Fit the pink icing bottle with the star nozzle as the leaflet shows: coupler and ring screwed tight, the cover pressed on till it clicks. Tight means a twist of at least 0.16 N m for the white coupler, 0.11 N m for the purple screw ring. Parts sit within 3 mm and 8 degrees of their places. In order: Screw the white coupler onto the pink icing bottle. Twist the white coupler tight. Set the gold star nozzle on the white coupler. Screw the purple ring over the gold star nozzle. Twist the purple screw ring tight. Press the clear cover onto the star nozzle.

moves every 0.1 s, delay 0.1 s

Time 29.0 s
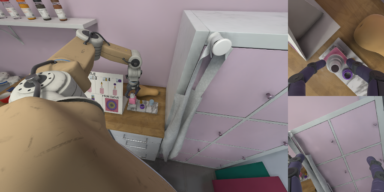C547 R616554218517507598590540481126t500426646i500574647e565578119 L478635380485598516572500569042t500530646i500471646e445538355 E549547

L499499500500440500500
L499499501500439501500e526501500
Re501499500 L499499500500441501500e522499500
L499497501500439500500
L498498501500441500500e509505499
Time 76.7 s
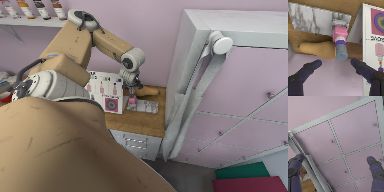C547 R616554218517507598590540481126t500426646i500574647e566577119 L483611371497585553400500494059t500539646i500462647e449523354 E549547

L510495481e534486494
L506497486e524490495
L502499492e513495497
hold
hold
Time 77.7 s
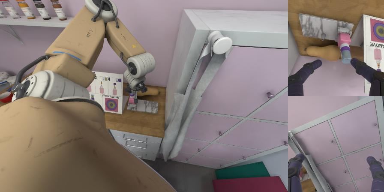C547 R615553218517507598590540481126t500426646i500574647e566577119 L488609362496585553400500493059t500539646i500462647e464515352 E549547

hold
hold
hold
hold
hold
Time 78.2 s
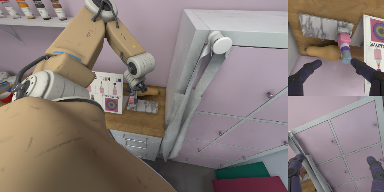C547 R615553218517507598590540481126t500426646i500574647e566577119 L488609362496585553400500493059t500539646i500462647e464515352 E549547

done
